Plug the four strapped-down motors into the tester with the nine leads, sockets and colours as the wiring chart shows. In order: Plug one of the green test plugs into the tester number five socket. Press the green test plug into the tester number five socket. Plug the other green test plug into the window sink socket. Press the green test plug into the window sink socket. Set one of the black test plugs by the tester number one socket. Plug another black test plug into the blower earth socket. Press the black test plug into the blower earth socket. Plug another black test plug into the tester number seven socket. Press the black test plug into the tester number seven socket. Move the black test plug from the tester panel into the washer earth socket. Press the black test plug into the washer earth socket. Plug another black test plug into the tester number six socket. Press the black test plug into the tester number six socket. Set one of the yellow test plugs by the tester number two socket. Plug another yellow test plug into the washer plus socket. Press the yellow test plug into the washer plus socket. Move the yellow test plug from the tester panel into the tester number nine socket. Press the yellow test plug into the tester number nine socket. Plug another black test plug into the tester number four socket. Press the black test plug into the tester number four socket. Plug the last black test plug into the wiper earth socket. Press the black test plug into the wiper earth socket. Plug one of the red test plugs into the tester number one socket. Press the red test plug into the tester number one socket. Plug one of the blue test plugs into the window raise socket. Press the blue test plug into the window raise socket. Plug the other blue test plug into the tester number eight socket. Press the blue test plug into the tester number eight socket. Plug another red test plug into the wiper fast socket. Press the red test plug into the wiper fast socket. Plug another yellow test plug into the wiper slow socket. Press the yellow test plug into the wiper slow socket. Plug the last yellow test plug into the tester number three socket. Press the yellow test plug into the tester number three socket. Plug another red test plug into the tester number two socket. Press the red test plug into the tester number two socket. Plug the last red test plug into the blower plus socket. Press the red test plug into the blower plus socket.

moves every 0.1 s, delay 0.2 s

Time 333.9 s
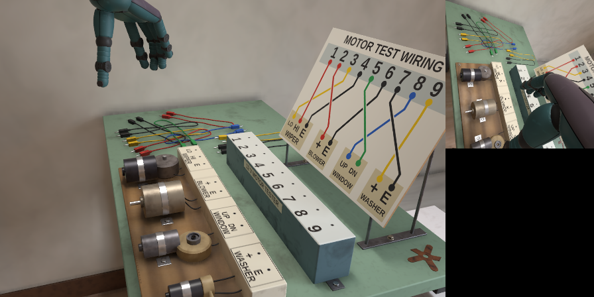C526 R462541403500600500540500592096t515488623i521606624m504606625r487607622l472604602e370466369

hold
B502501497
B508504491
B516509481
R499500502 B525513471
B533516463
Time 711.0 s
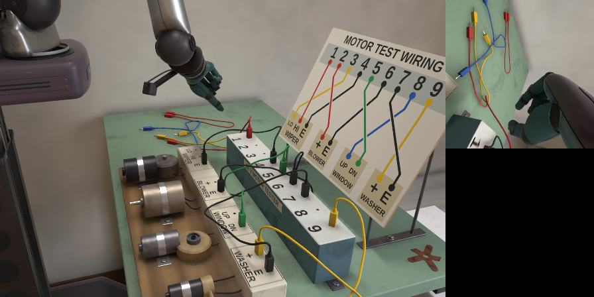C526 R493584489554582516473499596009t515529624i515564625m507543574r490540566l478539559e457453458

R466498542494502523500
R466499542494503523500
R467499542494503523500
R467500542495503523500
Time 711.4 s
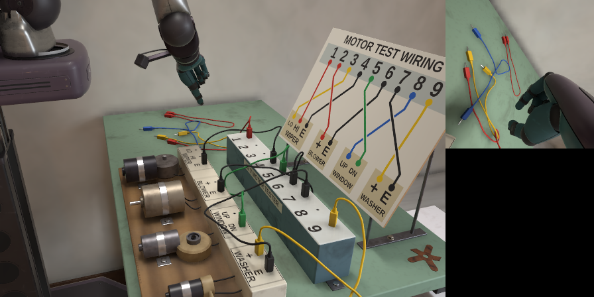C526 R480584503530595508475500597009t515529624i515564625m507543574r490540566l478539559e451449468

R467501541495503523500
R467504541495503523500
R467507540495503524500
R467512540496503524500
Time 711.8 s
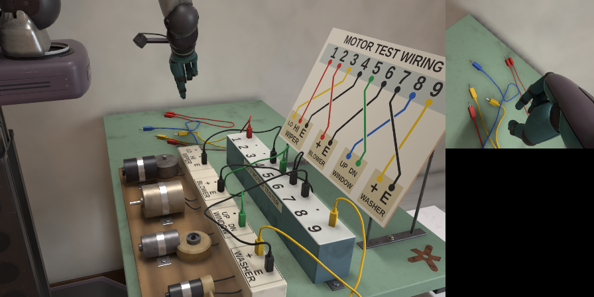C526 R468585517504600501478500598009t515529624i515564625m507543574r490540566l478539559e450450478

R469518538496503524500
R472525535496503523500
R476534530496503523500e532544531
R480541524496502523500e536554529
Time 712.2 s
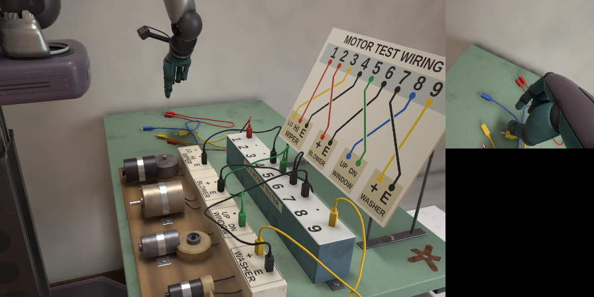C526 R457590530476597495482500598009t515529624i515564625m507543574r490540566l478539559e455458490

R486547519497502524500
R490549514497503523500
R494547509498503521500
R496541504498502517500
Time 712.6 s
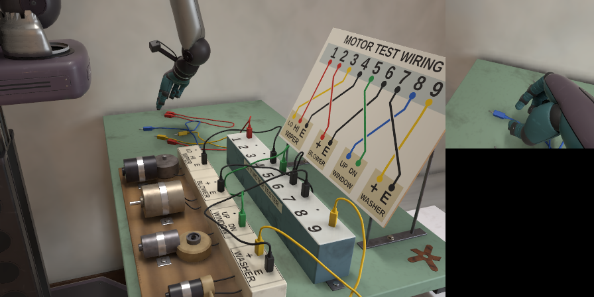C526 R450605538450586492484500599009t515529624i515564625m507543574r490540566l478539559e467477500

R498527501499501511500
R499514499
hold
hold
